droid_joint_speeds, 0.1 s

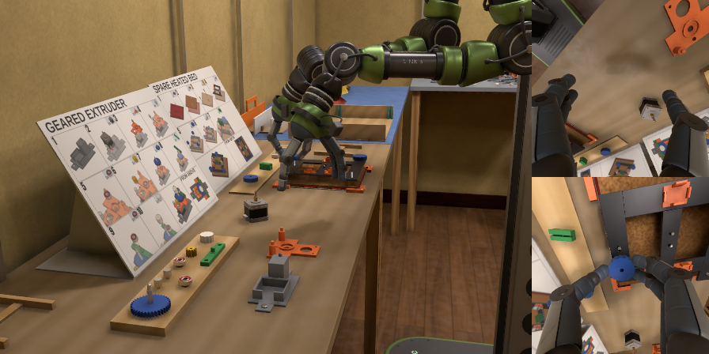R joints -36 6 83 -27 -60 -132, 481 19 67, -3 0 -100, -100 7 3, 30, tips 0 -23 145, 12 23 146, -12 24 147. L joints 13 -21 113 -23 -58 -142, 370 328 97, 0 0 -100, 71 71 0, 122, tips 0 70 146, 12 -69 147, -12 -69 147. Torso joints 788. Base. Camera 146 1482 444, 26 -93 -28, -97 -26 -2

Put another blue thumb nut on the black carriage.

[0.04, -0.03, 0.01, 0.02, 0.04, -0.03, 0.88, 0.000, 0.000, 0.000, 0.000, 0.000, 0.000, 0.000, 0.000, 0.000, 0.00, 0.00, 0.00, 0.00, 0.00, 0.00, 0.04, 0.000, 0.000, 0.000, 0.000, 0.000, 0.000, 0.000, 0.000, 0.000, 0.000, 0.000, 0.000, 0.00]
